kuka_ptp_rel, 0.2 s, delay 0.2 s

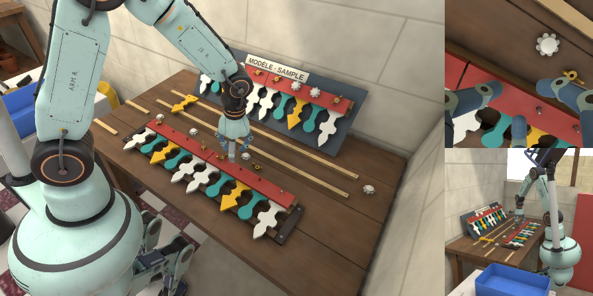R joints 32 14 119 9 39 51, 326 -216 78, -1 0 -100, -1 -100 0, 42, tips 0 -28 146, 26 15 147, -26 15 146. Torso joints 184. Base. Camera -143 -540 676, 55 43 -71, 60 -80 -2

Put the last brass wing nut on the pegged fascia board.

PTP_REL {A1 1.05, A2 1.46, A3 -2.39, A4 -0.10, A5 1.01, A6 -9.97}
GRIP(29.5)
SET_thumb({thumb_x 0.0, thumb_y 2.3, thumb_z 0.1})
SET_index({index_x -2.0, index_y -1.1, index_z 0.1})
SET_middle({middle_x 1.2, middle_y -0.6, middle_z 0.0})
